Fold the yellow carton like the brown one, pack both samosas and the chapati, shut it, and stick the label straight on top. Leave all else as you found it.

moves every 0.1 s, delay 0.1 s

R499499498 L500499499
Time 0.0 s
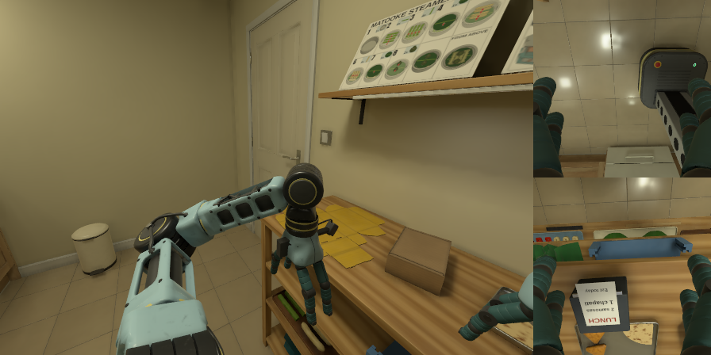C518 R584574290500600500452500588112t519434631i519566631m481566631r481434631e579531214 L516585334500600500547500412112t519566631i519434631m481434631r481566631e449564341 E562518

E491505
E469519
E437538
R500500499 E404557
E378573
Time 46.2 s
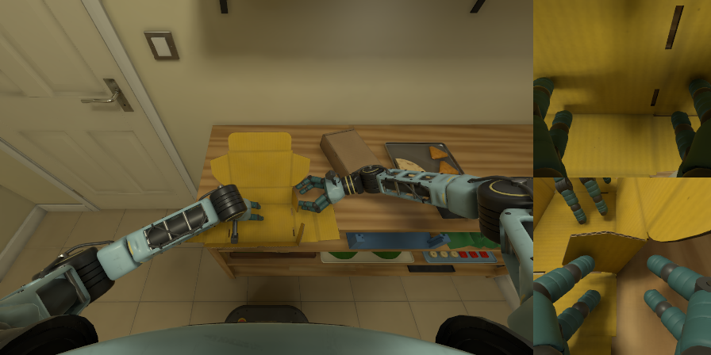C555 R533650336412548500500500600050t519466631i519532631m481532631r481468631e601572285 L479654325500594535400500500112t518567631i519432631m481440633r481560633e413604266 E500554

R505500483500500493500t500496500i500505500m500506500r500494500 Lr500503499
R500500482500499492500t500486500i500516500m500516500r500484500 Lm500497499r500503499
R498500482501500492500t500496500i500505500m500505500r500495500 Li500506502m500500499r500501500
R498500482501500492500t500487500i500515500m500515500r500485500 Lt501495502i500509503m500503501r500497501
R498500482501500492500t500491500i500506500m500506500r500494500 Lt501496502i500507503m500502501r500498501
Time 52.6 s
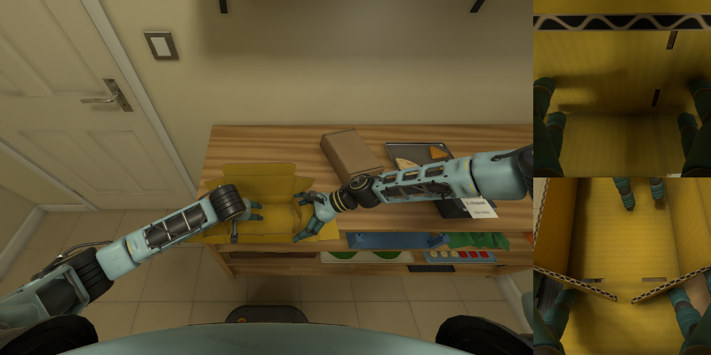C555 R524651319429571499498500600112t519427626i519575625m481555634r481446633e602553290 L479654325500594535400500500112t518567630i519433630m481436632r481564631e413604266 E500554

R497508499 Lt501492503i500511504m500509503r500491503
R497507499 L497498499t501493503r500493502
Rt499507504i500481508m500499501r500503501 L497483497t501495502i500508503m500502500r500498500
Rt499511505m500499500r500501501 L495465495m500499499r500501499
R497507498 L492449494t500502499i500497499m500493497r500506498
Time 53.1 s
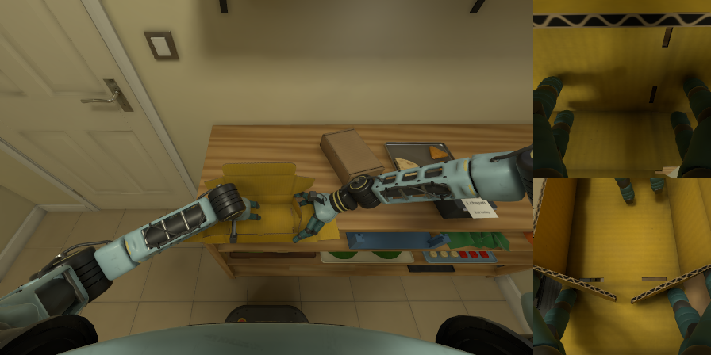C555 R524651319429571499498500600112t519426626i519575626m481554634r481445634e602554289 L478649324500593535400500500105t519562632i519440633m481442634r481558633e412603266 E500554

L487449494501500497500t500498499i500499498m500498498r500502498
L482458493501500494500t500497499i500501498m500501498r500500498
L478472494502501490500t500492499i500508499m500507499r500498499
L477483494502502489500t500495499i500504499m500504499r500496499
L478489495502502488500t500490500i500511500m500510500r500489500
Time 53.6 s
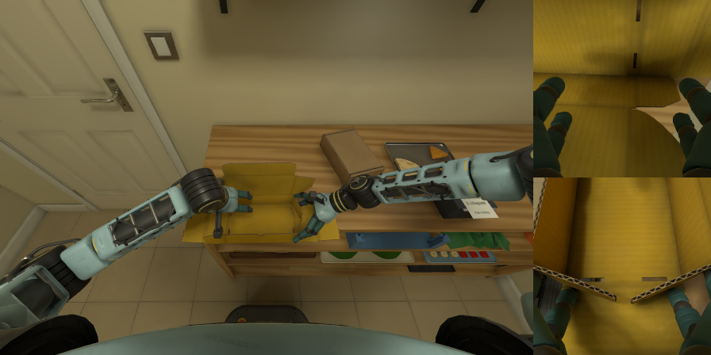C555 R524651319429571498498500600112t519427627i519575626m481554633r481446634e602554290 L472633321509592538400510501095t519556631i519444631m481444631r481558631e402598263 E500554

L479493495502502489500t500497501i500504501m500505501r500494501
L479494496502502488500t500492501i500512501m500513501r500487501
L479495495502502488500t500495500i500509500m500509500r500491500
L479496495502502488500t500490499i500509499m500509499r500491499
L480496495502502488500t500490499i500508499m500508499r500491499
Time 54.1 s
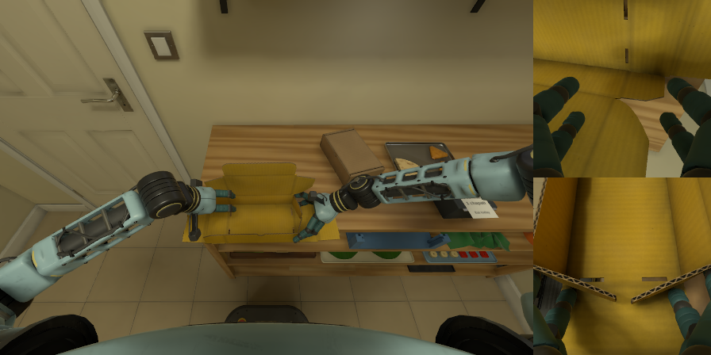C555 R524651319429571498498500600112t519427627i519575626m481554633r481446634e602554290 L464630319526588540404527504072t519545631i519457632m481457632r481544632e388589252 E500554

L480495496502502488500t500489499i500510499m500510499r500489499
L480495496502501489500t500489500i500511500m500511500r500489500
L484496497502501491500t500496500i500505500m500505500r500495500
L490498498t500491499i500513498m500513498r500487498
Lt500497499i500505499m500505499r500495499
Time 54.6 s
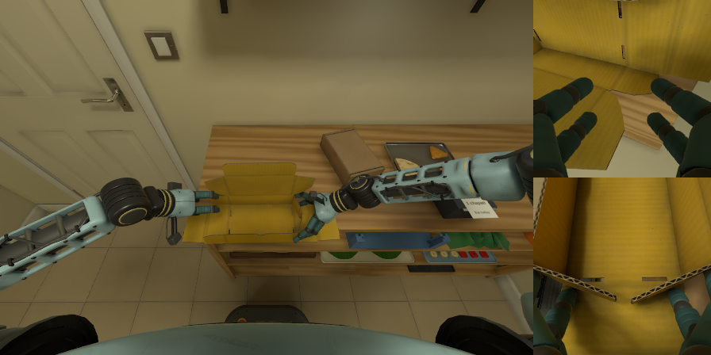C555 R524651319429571498498500600112t519427627i519575626m481554633r481446634e602554290 L457628318539582542409540507047t519531631i519469631m481469631r481531631e379576244 E500554

Lt500491499i500513498m500513498r500487498
Lt500501501i500497501m500497501r500503501
Li500496501
Lt500504501
hold
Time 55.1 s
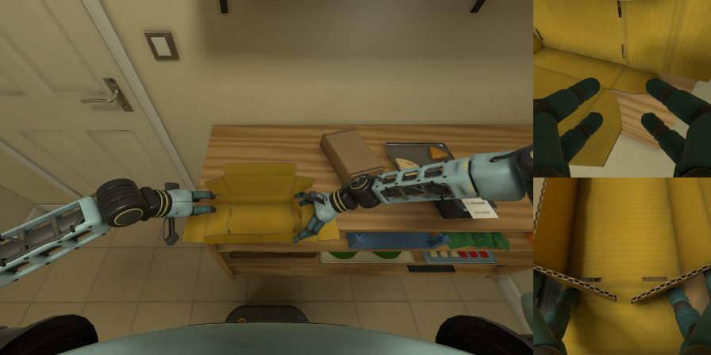C555 R524651319429571498498500600112t519427627i519575626m481554633r481446634e602554290 L457628318540582542409541507043t519530631i519471631m481471631r481529631e378575244 E500554

hold
L498500500
hold
hold
hold
L496501516
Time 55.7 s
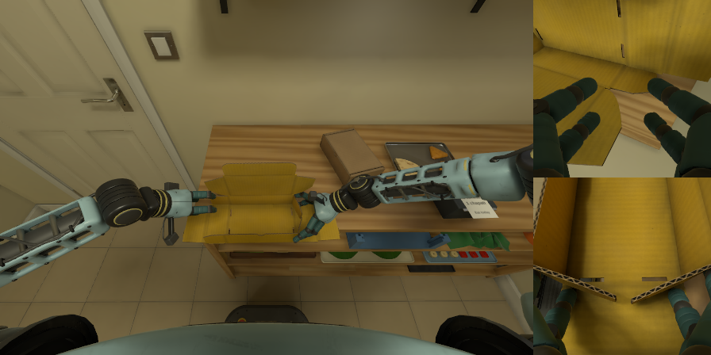C555 R524651319429571498498500600112t519427627i519575626m481554633r481446634e602554290 L456628318540582542409541507043t519530631i519470631m481471631r481530631e378575244 E500554

L494501531
L494501542
L496500544
L497500544
L496500539
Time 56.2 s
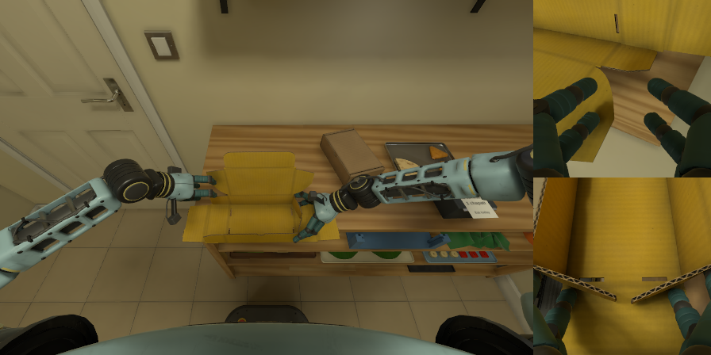C555 R524651319429571499499500600112t519427627i519576625m481554633r481445634e602554290 L455628336540582541409541507043t519530631i519470631m481470631r481530631e384583252 E500554

L492500511
L487500478t500501500i500498500m500498500r500502500
L484501455499498499500
L483502449496497498500t500506500i500494500m500494500r500506500
L487504460491494495500m500494500
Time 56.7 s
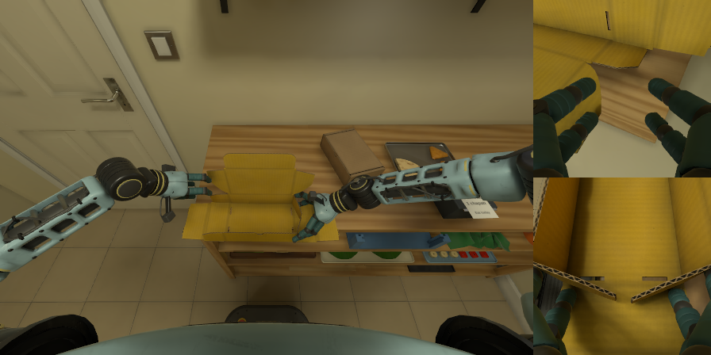C555 R524651319429571499499500600112t519428627i519576626m481555633r481445634e602554290 L450628327540582542409542505047t519532631i519468631m481468631r481532631e379575246 E500554

L491505476487491493500t500505500i500495500r500505500
L494506488484488491500t500506500i500494500m500494500r500506500
L495507494483487491500t500505500i500494500m500495500r500506500
L495507496483487490500t500507500i500492500m500493500r500508500
L495506497483487490500
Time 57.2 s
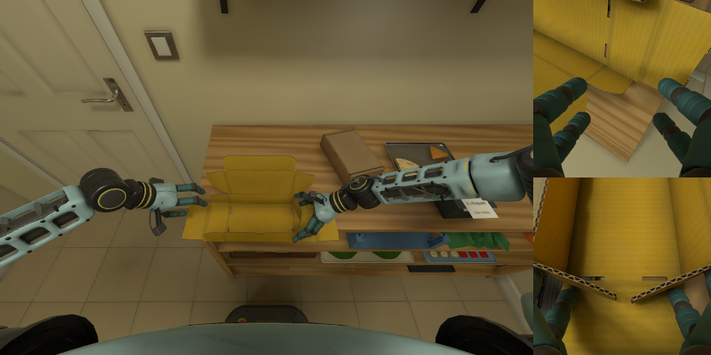C555 R524651319429571499499500600112t519428627i519576626m481555633r481445634e602554290 L447631320544584530416551480065t519541631i519459631m481459631r481541631e377571244 E500554

L494506497483487490500t500508500i500492500m500492500r500508500
L494507497483487491500
L494507497483487491500t500509500i500491500m500491500r500509500
L495507497483487491500t500505500i500494500m500494500r500506500
L495507497483487491500t500508500i500491500m500491500r500509500
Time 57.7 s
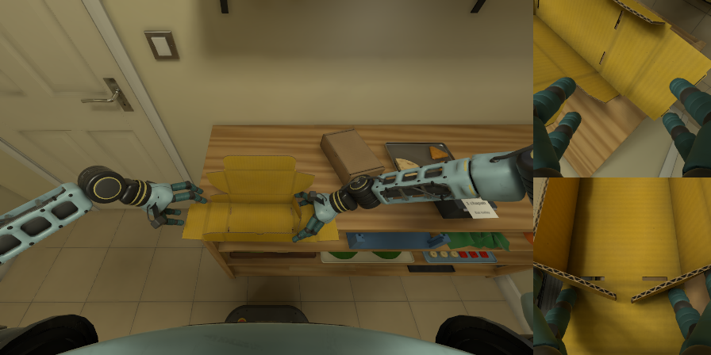C555 R524651319429571499499500600112t519428627i519576626m481555633r481445634e602554290 L444634319553583517432553449088t519552631i519448631m481448631r481552631e378573244 E500554

L494507497483487491500
L495508497484487491500t500508500i500491500m500491500r500509500
L495508497484487491500
L497509497483487491500t500507500i500492500m500492500r500508500
L497509498483487491500t500506499i500494499m500494499r500506499
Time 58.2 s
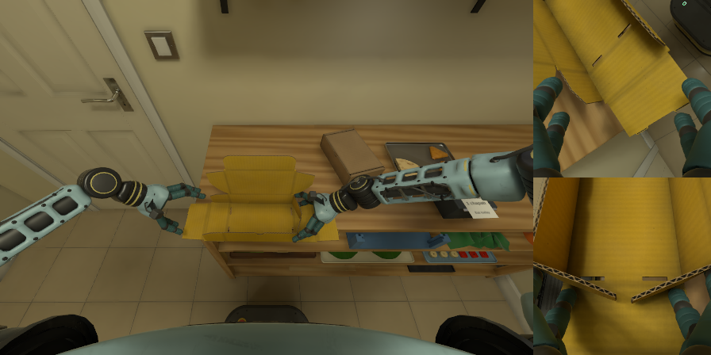C555 R524651319429571499499500600112t519428627i519576626m481555633r481445634e602554290 L443637318560579509450547427109t519562631i519438631m481438631r481562631e379576244 E500554

L500511499483487491500t500507498i500493498m500493498r500507498
L501512499483487491500t500506497i500494497m500494497r500506497
L503513499484487491500t500505497i500494497m500494497r500506497
L503514499484487491500t500506496i500493496m500493496r500507496
L504514500484487491500
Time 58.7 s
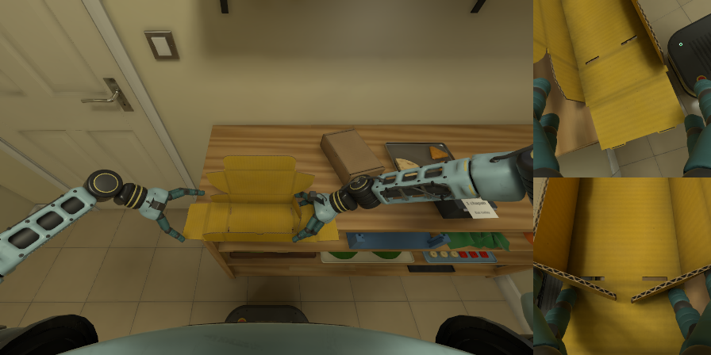C555 R524651319429571499499500600112t519428627i519576626m481555633r481445634e602554290 L443642317570572503472531409112t519572627i519428628m481428628r481572628e382582245 E500554

L504514500483486491500t500506496i500494496m500494496r500506496
L504514500483486491500
L504515500483487491500t500506497i500494496m500494496r500506496
L505515500484487491500t500504498
L504514500485488491500t500503498
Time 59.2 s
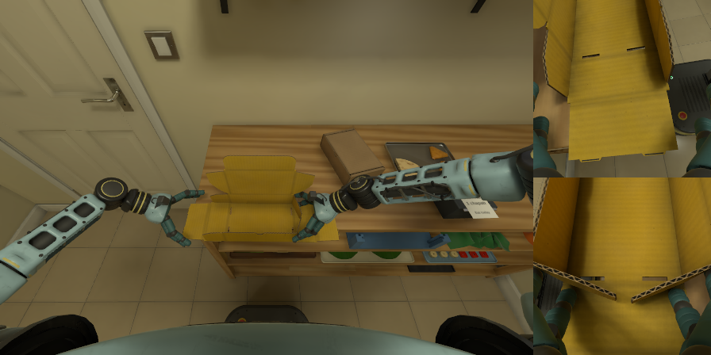C555 R524651319429571499499500600112t519428627i519576626m481555633r481445634e602554290 L445648317579562501494510401112t519580623i519421623m481421623r481579623e386588246 E500554

L503510500489491494500
Li500499499m500499499
hold
hold
hold
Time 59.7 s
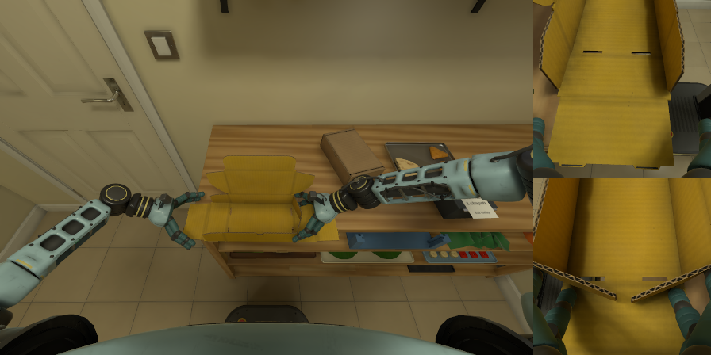C555 R524651319429571499499500600112t519428627i519576626m481555633r481445634e602554290 L446650317582557501502500400112t519581622i519419622m481419622r481581622e388590247 E500554

L512501503
L524503505500502500500t500496503i500503503m500503503r500497502
L527502506t500497502i500506503m500506503r500494503
L520501504t500495503i500504503m500505503r500495503
Lt500495504i500505504m500506504r500496503
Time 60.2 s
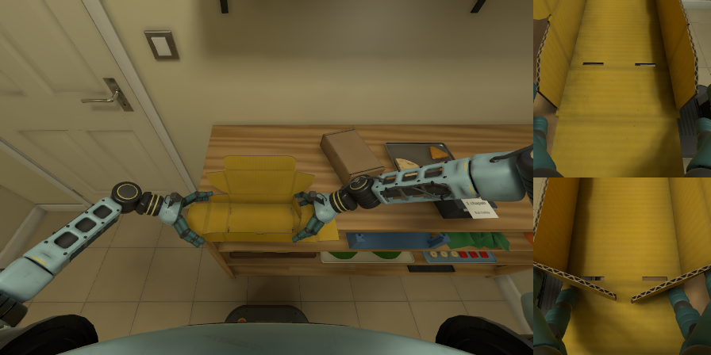C555 R524651319429571499499500600112t519428627i519576626m481555633r481445634e602554289 L454651319582557500500500400112t519577624i519423624m481424625r481576625e391593249 E500554

L502499501t500490507i500509506m500509506r500492506
L498498500t500498501i500502501m500501500r500499500
L497497500t500497500i500507503m500506502r500494502
Lt500493501i500515504m500514504r500486504
Lt500481506i500529508m500528508r500472508
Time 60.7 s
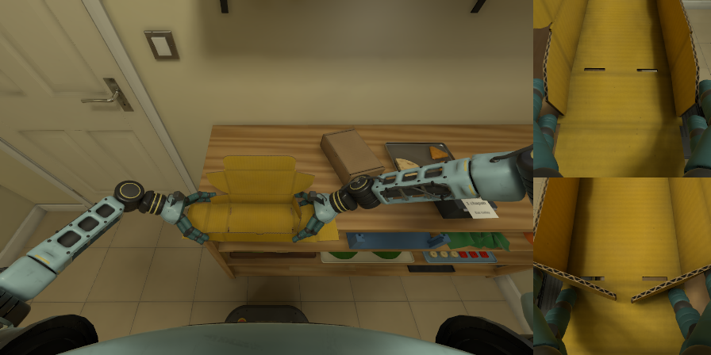C555 R524651319429571499499500600112t519428627i519576626m481555633r481445634e602554290 L454650319582557500500500400112t519570628i519431629m481433629r481568629e391593249 E500554

L500499500t500483506i500526507
L501500500t500478504i500528503m500527503r500473503
L503500500t500484502r500480501
L504500500t500487500i500515499m500514499r500486499
L505500500t500491499i500508498m500506498r500494498
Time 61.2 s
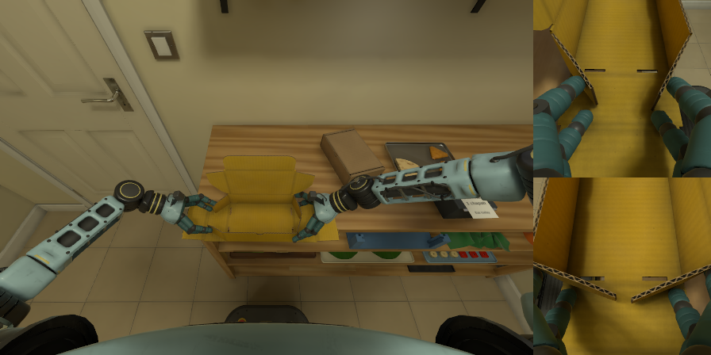C555 R524651319429571499499500600112t519428627i519576626m481555633r481445634e602554290 L455650319582557500500500400066t519544634i519462634m481466635r481534635e391593249 E500554

L506500500t500487497i500510496m500507496r500493496
L507500500t500491497i500505497m500501497r500498497
L508500500t500489497i500509497m500505497r500495497
L510500500t500490498i500510498m500506498r500494498
L513499500
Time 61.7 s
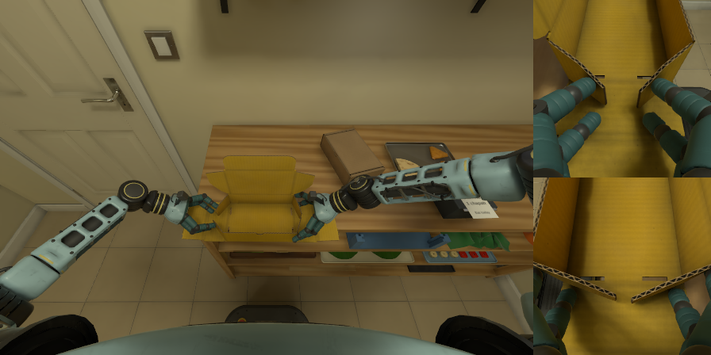C555 R524651319429571499499500600112t519428627i519576626m481555633r481445634e602554290 L458650319582557500500500400042t519530630i519472631m481474631r481526630e392594250 E500554

L520500500t500493500i500508499m500506499r500494499
L527500500t500496500r500497499
L533500499t500500501i500500501m500499500r500501500
L536500499t500505501i500494501m500493501r500506501
L533500499t500519502i500479502m500479502r500521502
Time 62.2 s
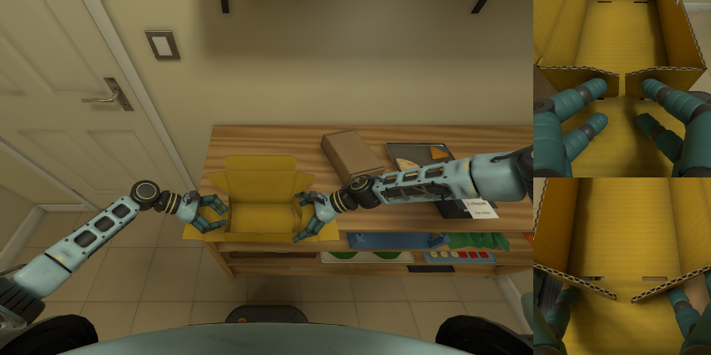C555 R525651319429571499499500600112t518428627i519576626m481555633r481445634e603554290 L468650319582557500500500400032t518526630i519477630m481476630r481524630e396597252 E500554

R498507498500499500500 L525500499t500507501i500490501m500492501r500508501
L511500499t500510500i500486500m500491500r500510500
L501500500t500501500i500496500m500501500r500499500
L495500500t500501500m500501500
L492500500t500496499i500506499m500507499r500493499
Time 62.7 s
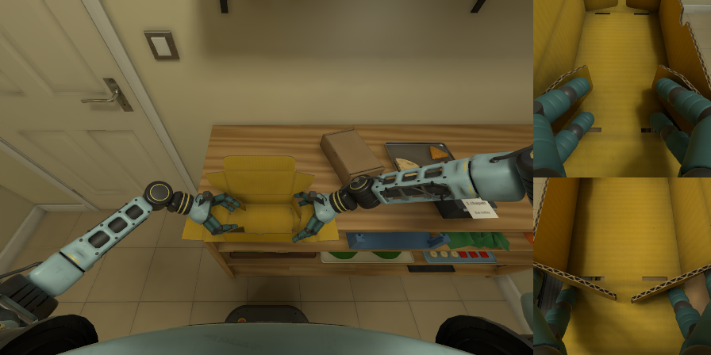C555 R524651319429570499499500600112t518428627i519576626m481555633r481445634e602554289 L473650319582557500500500400056t518536631i519464631m481465631r481535631e397598252 E500554

L489500500t500490498i500516497m500515497r500485497
L484500500t500484496i500525494m500523494r500477494
L474500500t500484497i500524494m500523494r500477494
L463500500t500491499i500511498m500511498r500489498
L455498500t500509503i500484504m500484504r500516504
